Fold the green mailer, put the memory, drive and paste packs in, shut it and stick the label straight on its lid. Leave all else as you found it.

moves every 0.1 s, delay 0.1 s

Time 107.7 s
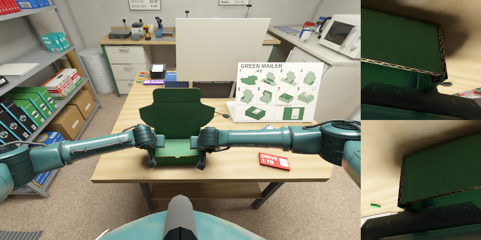C543 R524640356499585552400499501014e590567303 L472640358502585553400501501015e408578294 E500543

R504513503503500499523 L498513500502500501521
R504505503 L498506500
R503497504 L498497501
R503486502 L498487499504500501500e495493500
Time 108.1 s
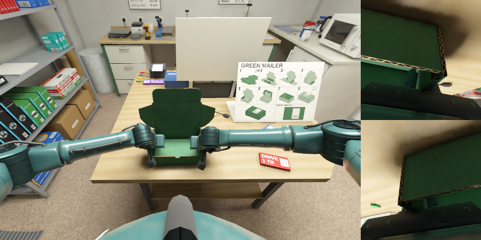C543 R524640354499585552400499501027e590566302 L472639357502586552400501502027e407578293 E500543

R501472490 L499472489
R499461477 L499461477
R502459470 L495459471
R507462468499500500500 L491462469
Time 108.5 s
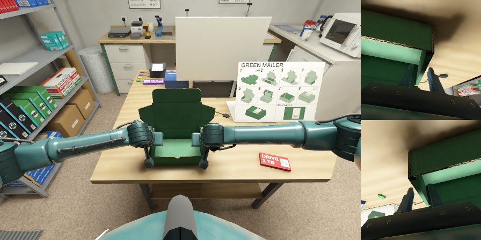C543 R525626348500584555400499501037e596559300 L471626350501584555400500502036e400572291 E500543

R515468465496500499500 L483468466496500501500e477482490
R522474462492500499500 L476475463492500501500e474480486
R527480460489501500500 L470480461488499500500e473480481
R530483459486501500500 L467483460486500500500
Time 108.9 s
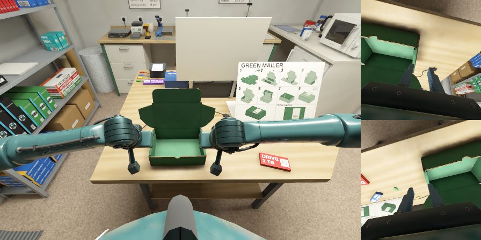C543 R532613332500588548400500501037e608552294 L463613334501587548400500502036e389564284 E500543

R532484458485500500500 L467484460485500501500
R532485458484500500500 L466485460484500501500
R532485458484500500500 L466484460484500501500
R529485461485500500500 L469485463485500500500
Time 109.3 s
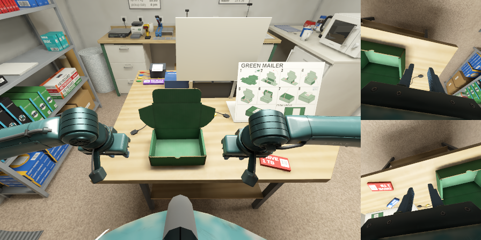C543 R546606315500596528400500501037e621546280 L448605317500596529400500502036e377556271 E500543

R518491475491500500500 L481491476490500500500
R506498492496500500500
hold
hold
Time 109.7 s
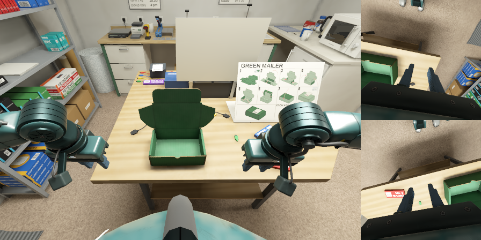C543 R553602306500598518400500501037e625544275 L442602308500598518400500502036e374553266 E500543

hold
hold
R501500499 L500500499
R501500498 L499500499
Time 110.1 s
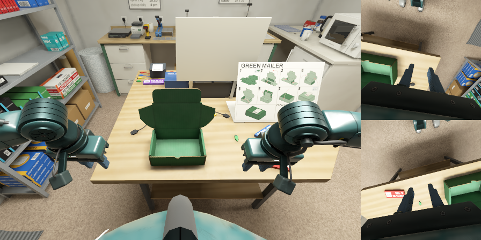C543 R553602306500598517400500501037e625544275 L442602309500598518400500502036e374553266 E500543

hold
hold
hold
hold
B500502499
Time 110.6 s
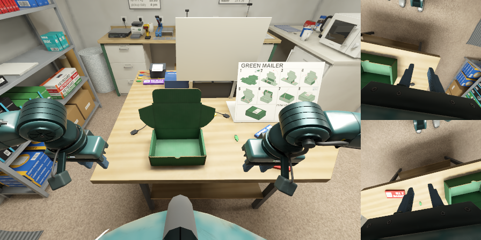C543 R553602306500599517400500501037e625544275 L441602308500598517400500502036e374553266 E500543

B499504497
B498507496
B498509494
B498511493
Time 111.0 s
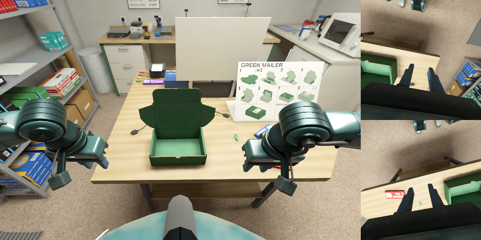C543 R553602306500599517400500501037e625544274 L441602308500598517400500502036e374553266 E500543

B498513491
B497515490
B496517489
B496519488
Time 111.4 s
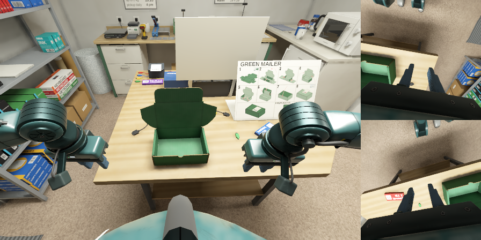C543 R553602306500599517400500501037e624544274 L441602308500598517400500502036e373553266 E500543

B496522486
B496524484
B495525483
B495526483
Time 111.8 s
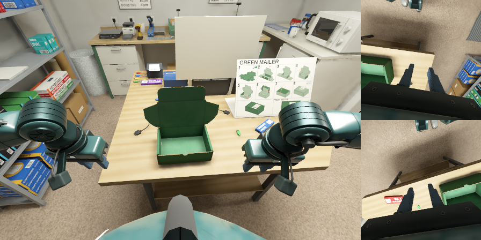C543 R553602306500599517400500501037e625544275 L441602308500598517400500502036e374553266 E500543

B494528482
B494530480
B494532479
B494533478
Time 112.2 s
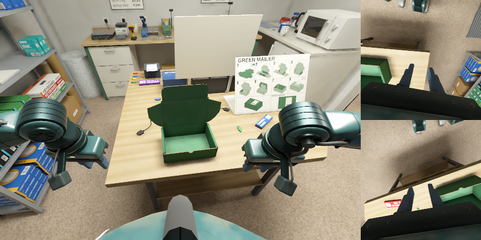C543 R553602306500599517400500501037e625544275 L441602308500598517400500502036e374553266 E500543

B494534478
B494535477
B493536476
B493537476
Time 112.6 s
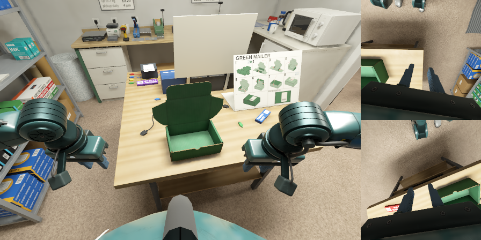C543 R553602306500599517400500501037e624544273 L441602308500598517400500502036e373553267 E500543

B493538475
B493539475
B493540474
B492540474
